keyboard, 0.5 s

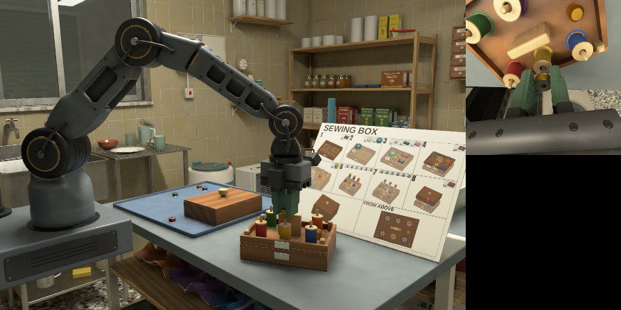R 108 263 837, 0 100 0, 80 0 -60, 20. Base. Camera 381, 0 17 99, 100 2 0

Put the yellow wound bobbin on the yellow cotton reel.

> f9 x4
